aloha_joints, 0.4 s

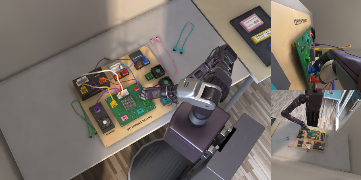R joints 20 62 -85 118 -66 -36 66, 356 -129 36, 73 -2 -68, 31 90 31, 0, tips 2 37 100, 15 56 107, 6 38 53, -9 36 47, -18 35 43. Torso joints 737. Base. Camera 12 435 1583, 23 -33 -92, -77 -63 3
[0.346, 1.075, -1.487, 2.063, -1.159, -0.620, 1.152, 0.00, 0.002, 0.037, 0.100, 0.015, 0.056, 0.107, 0.006, 0.038, 0.053, -0.009, 0.036, 0.047, -0.018, 0.035, 0.043, 0.737, 0.000, 0.000, 0.000]

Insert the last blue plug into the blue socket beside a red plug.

[0.423, 1.051, -1.581, 2.113, -0.940, -0.722, 0.801, 0.00, 0.012, 0.046, 0.098, 0.016, 0.034, 0.099, 0.006, 0.038, 0.053, -0.009, 0.036, 0.047, -0.018, 0.035, 0.043, 0.737, 0.000, 0.000, 0.000]
